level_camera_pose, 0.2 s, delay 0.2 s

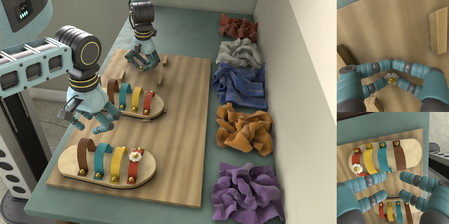R -160 522 485, 0 100 -1, -95 0 31, 20, tips 19 -18 109, 19 18 109, -19 18 109, -19 -18 109. L -67 656 929, 0 100 0, 90 0 -44, 0, tips 19 6 110, 19 -7 110, -19 -18 109, -19 16 109. Base. Camera 663, 3 69 72, 100 -4 0
R460631371500600499405500531020t500500500i500500500m500500500r500500500 L483664482500600500590500456000t500500500i500500500m500500500r500500500 B500500500

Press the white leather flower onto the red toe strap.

Rm500499500r500501500 L483662481500600500589500454000t500498498i500503498m500504499r500496499
